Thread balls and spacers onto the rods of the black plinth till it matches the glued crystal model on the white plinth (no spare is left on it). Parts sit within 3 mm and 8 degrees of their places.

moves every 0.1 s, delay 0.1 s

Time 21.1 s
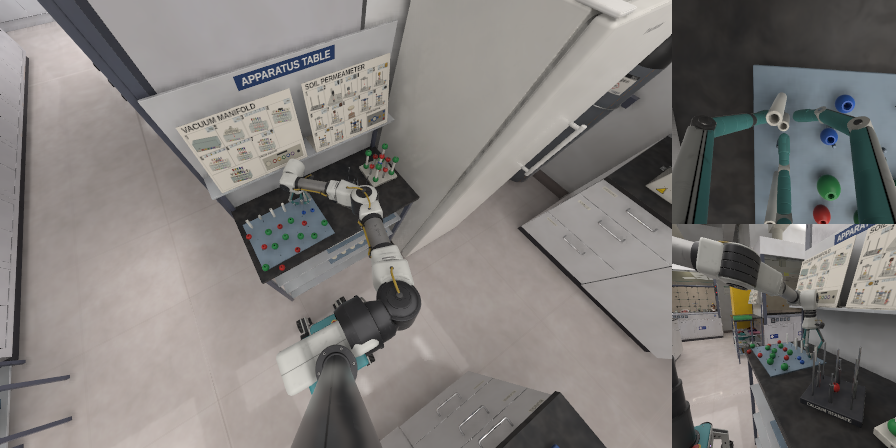C564 R447770414496600506508506401029t500479700i518510699m482511699e523678356

Rt500503500i498499500m502499500
R500499499t500506500i496498500m504498500
Rt500506500i496498500
Rt500506500i496498500m504498500
Rt500506500i496498500m503498500
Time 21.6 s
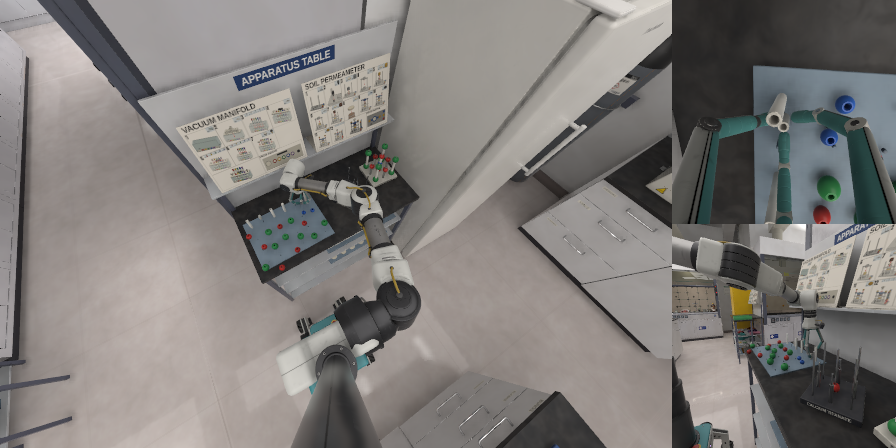C564 R448771414496600506508506401019t500486700i514508699m486509699e523678356

Rt500506500i496498500m503498500
Rt500506499i496498500m503498500
Rt500501499i500499500m504498500
Rt500502499i499499499m501499499
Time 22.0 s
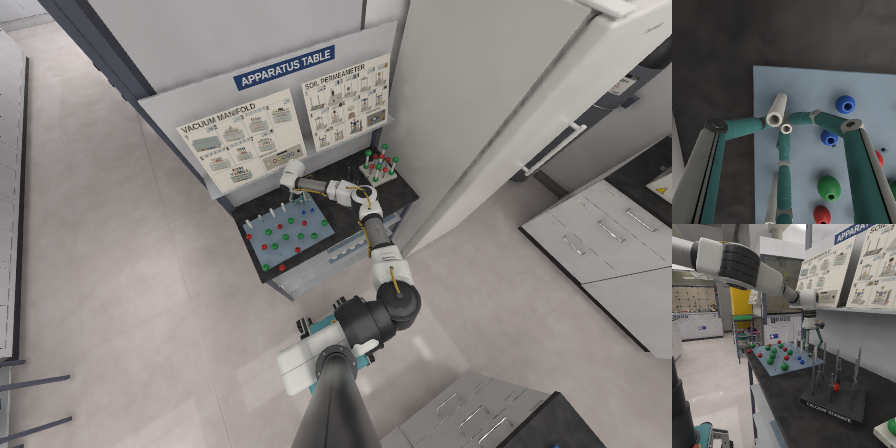C564 R448771414496600506508506401011t500491700i512507700m489507700e523678356

Rt500506498i492495497m506496498
Rt500511496i486492494m510494495
Rt500509497i488493495m510494496
R500497498
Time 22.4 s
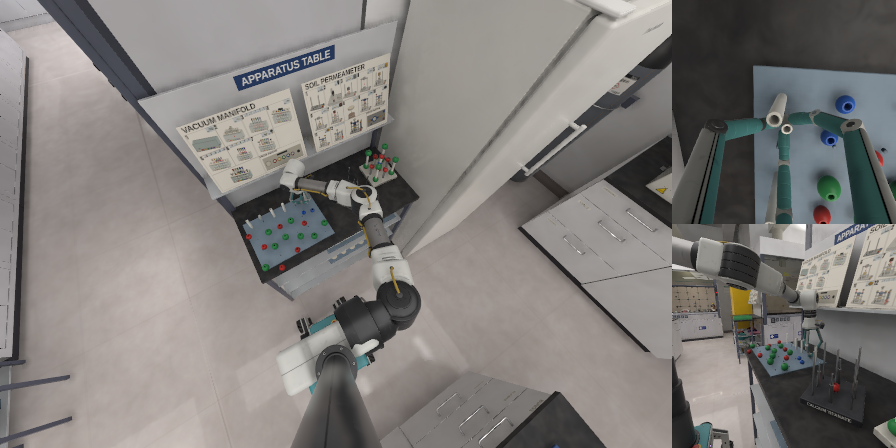C564 R448771414496600506508506401008t500493699i511506699m489506699e523678356

R500489498
R500479498
R500468498
R500462498
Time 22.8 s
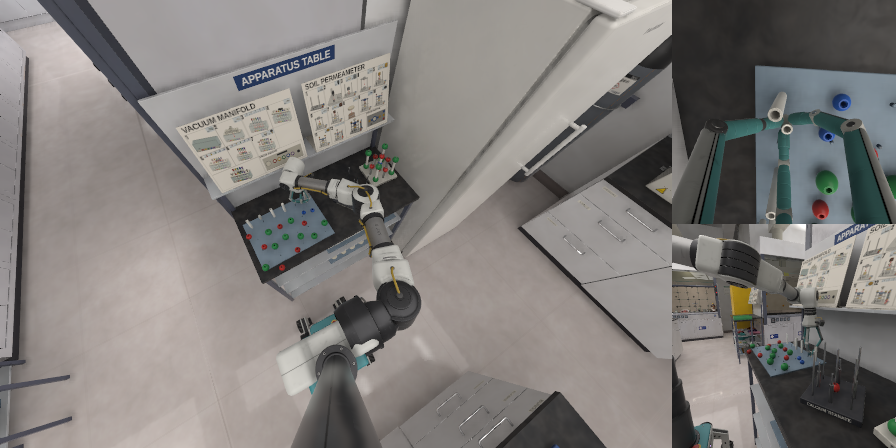C564 R448766414496600506508506401008t500493699i511506699m489506699e524677356

R502459499
R504460498500501500500
R505459498500502500500e509479504
R508459497m511496497
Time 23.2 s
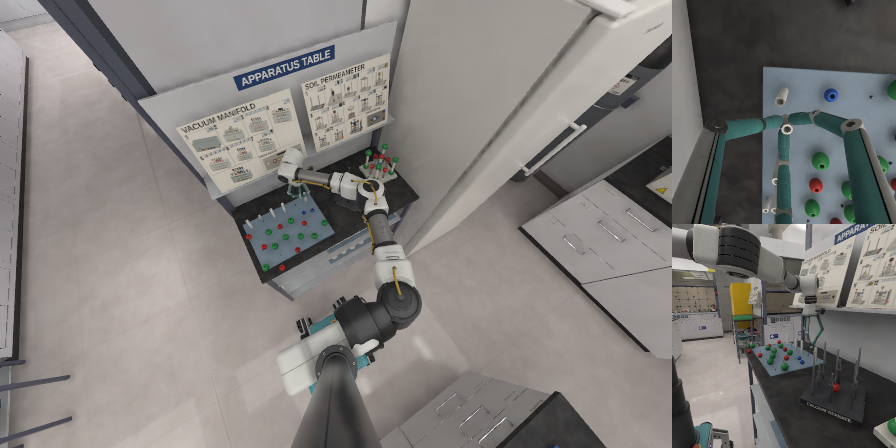C564 R448753414496600506507507400008t500493699i511506699m489506699e527671358

R513457497499503499500
R518455495499505499500
R529455494499507500500
R540456494499509500500
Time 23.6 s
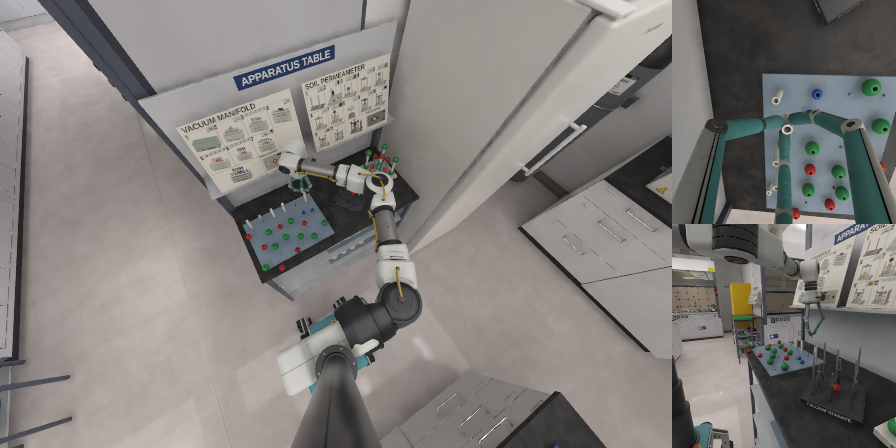C564 R454738413497600506503506400008t500493699i511506699m490507699e533664359

R550463496498511500500i487493495m512494495e545482498
R556470499498512499500
R559478504498512499500i486493495
R561484509498511499500t500508497
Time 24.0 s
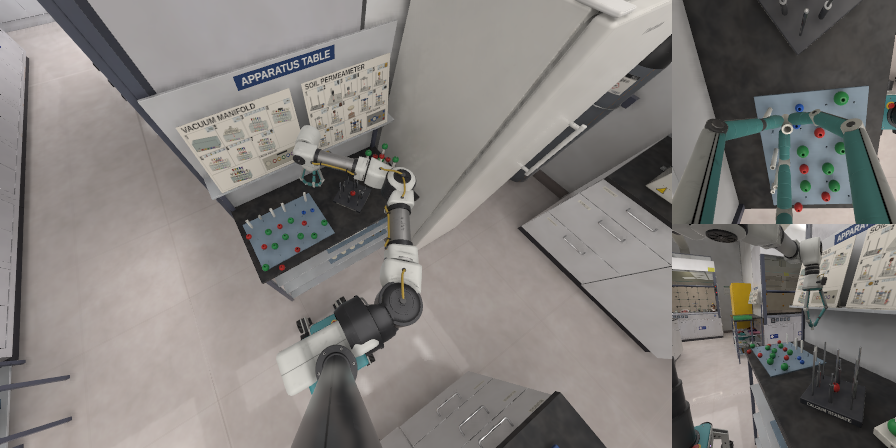C564 R472725413498600505489505401008t500493699i511506699m490506699e548657359

R561489514498511499500
R561493517498510499500
R561496519499509499500
R560498520499509499500e528498490
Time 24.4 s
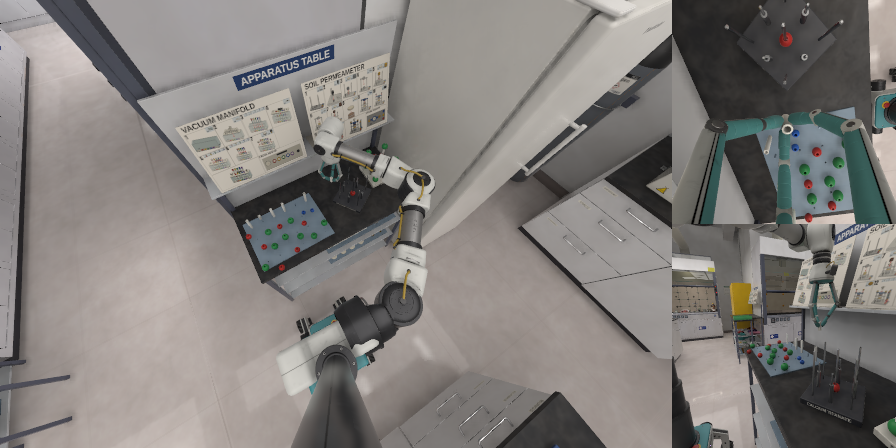C564 R493722419499600503476503403008t500493699i511507699m490506699e562656356

R558500520500508499500e524498491
R553502518500507499500e520498492
R541507513500505499500e514502494
R528511507
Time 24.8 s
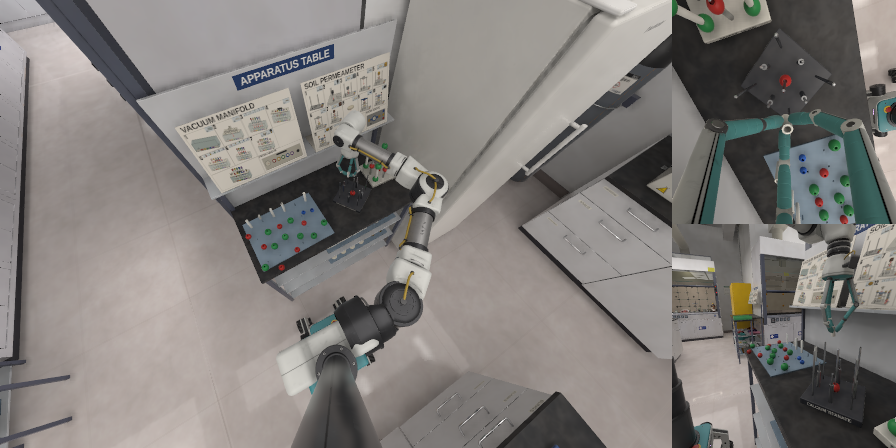C564 R515722427500600502466502406008t500493699i511507699m490506699e573655352

R514509502
hold
hold
R499499499500501500500t500507498i485494495m513495495
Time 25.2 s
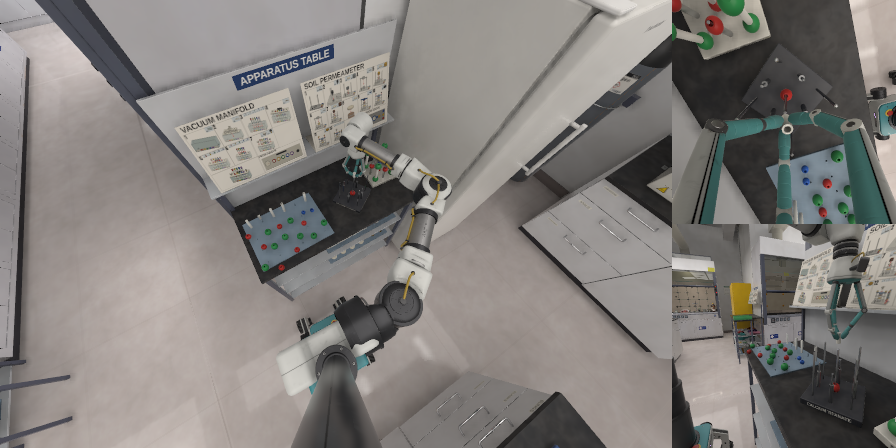C564 R519725427500600502466502406008t500493699i511507699m490506699e574656351

hold
hold
R499498499499498500500t500506498i487493495m511495496
R500498499498497501500
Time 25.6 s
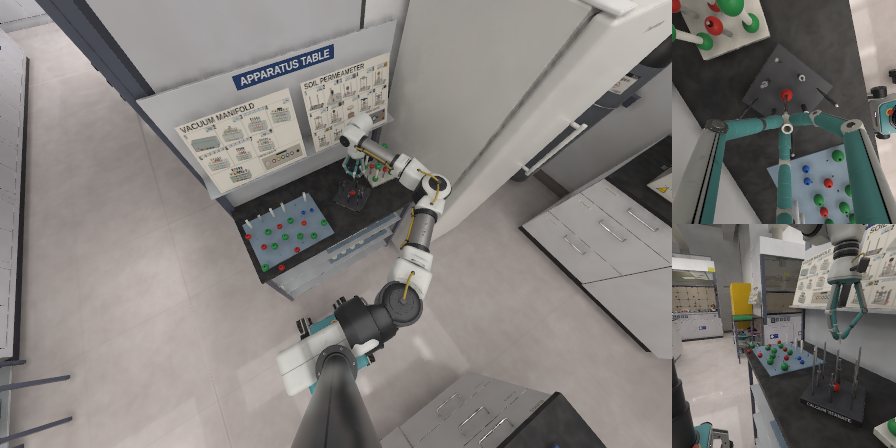C564 R519725428500600502465502406008t500493699i510508699m490507699e574656351

R500498501496495501500
R501499502495495501500
R500499501495495501500
R500499500496496501500
